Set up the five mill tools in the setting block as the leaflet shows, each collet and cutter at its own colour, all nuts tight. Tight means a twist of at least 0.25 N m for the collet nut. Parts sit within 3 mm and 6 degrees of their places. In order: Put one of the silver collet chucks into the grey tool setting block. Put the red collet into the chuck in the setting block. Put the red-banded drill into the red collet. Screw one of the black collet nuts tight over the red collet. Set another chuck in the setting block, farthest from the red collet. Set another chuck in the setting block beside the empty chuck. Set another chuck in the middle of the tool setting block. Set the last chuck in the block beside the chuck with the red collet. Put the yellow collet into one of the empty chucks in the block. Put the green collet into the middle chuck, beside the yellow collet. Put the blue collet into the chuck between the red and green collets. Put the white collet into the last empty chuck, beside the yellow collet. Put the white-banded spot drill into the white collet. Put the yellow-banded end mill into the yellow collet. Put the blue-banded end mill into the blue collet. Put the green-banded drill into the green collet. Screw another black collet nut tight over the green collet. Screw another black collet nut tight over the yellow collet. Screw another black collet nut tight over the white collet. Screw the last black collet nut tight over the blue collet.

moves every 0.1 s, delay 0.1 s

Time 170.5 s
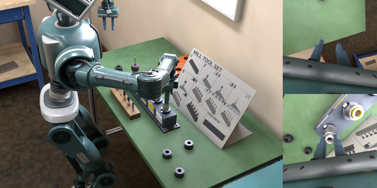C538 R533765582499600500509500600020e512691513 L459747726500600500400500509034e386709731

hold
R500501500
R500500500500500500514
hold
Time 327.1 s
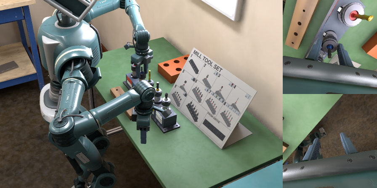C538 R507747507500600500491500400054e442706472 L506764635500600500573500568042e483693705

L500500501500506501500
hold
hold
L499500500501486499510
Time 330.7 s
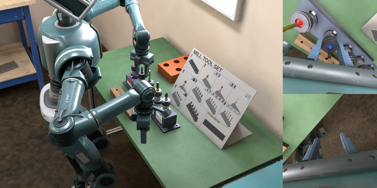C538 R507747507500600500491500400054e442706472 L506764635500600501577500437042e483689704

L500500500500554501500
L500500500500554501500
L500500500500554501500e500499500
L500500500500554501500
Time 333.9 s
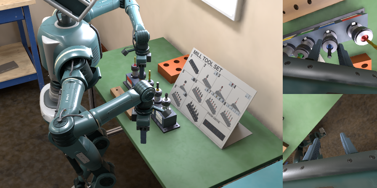C538 R507747507500600500491500400054e442706472 L506764635500600500507500600042e483692705

L500501500500507500500
L500501500501506500500
L500501500501507500500
L500501500500511501500
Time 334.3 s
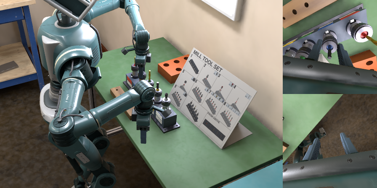C538 R507747507501600500491500400054e442706472 L506764635500600500518500598041e483692705

L500501500500516501500
L500501500500519500500
L500500500500497500500
hold
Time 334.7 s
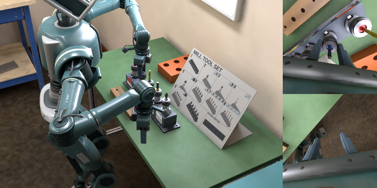C538 R507747507501600500491500400054e442706472 L506764635500600500536500593041e483693705

hold
hold
hold
L500500500500500500514
hold
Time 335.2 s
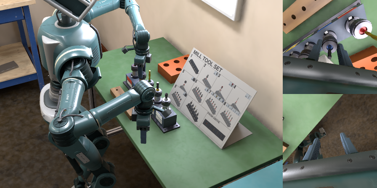C538 R507747507500600500491500400054e442706472 L506764635500600500528500596041e483693705

hold
hold
L500498500
L500490500
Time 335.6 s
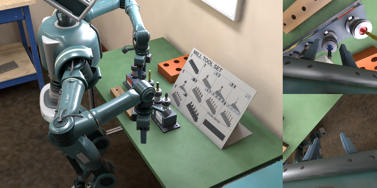C538 R507747507500600500491500400054e442706472 L506764635500600500528500596055e483693705

L501481500
L501471500
L500466498500499500516
L498468487
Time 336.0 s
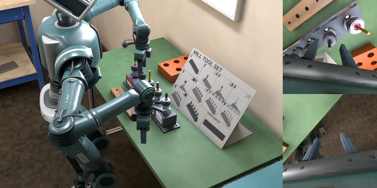C538 R507747507500600500491500400054e442706472 L506754635500600500528500596055e482689706

L496474473e510482478
L494480462
L493486456
L493490454
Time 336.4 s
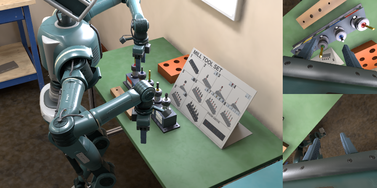C538 R507747507501600500491500400054e442706472 L504743622500600500528500596071e486682698

L493491453
L492493453
L492493453
L492494453e505493454
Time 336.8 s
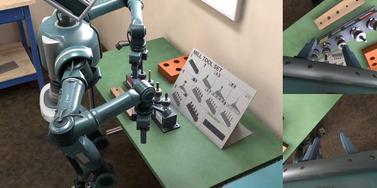C538 R507747507500600500491500400054e442706472 L500740602499600500528500596071e492679679

L493494453
L493494455
L493494459500500499500
L494496468
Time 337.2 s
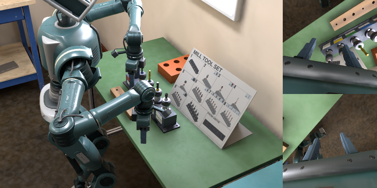C538 R507747507500600500491500400054e442706472 L497737582499600501528500596071e493677659

L496497478
L499499489
L500500497
hold
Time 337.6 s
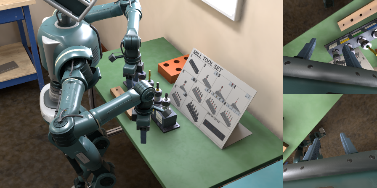C538 R507747507500600500491500400054e442706472 L495736574500600501528499596071e492677649

L500500500
hold
hold
hold
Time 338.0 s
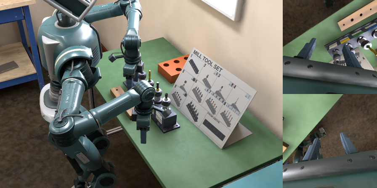C538 R507747507500600500491500400054e442706472 L495736574500600501528500596071e492677649

hold
hold
hold
hold
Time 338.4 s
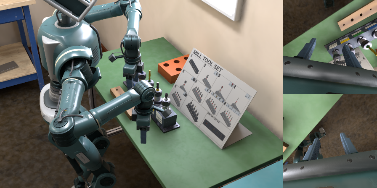C538 R507747507500600500491500400054e442706472 L495736574500600500528500596071e492677649

done
